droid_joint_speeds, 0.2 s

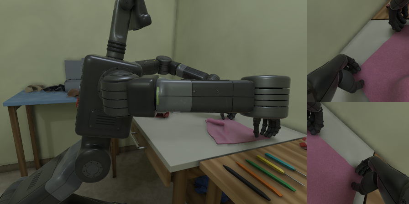R joints 105 27 -102 77 66 -54 52, 678 -104 818, 2 0 -100, 99 17 2, 29, tips 15 25 124, 21 68 125, 4 69 125, -12 69 121, -27 71 109. L joints 110 27 -111 80 70 -49 56, 672 109 817, 2 -1 -100, -99 17 -2, 28, tips 15 -25 124, 21 -68 125, 4 -68 125, -13 -69 122, -27 -71 110. Torso joints 171. Base. Camera 22 -654 1139, 27 93 -26, 96 -27 4

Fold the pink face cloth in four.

[-0.01, -0.01, 0.00, -0.02, 0.00, 0.01, -0.01, 0.70, 0.000, 0.000, 0.000, 0.000, 0.000, 0.000, 0.000, 0.000, 0.000, 0.000, 0.000, 0.000, 0.000, 0.000, 0.000, -0.03, -0.01, 0.00, -0.03, -0.01, 0.02, 0.00, 0.71, 0.000, 0.000, 0.000, 0.000, 0.000, 0.000, 0.000, 0.000, 0.000, 0.000, 0.000, 0.000, 0.000, 0.000, 0.000, 0.000, 0.000, 0.000, 0.00]
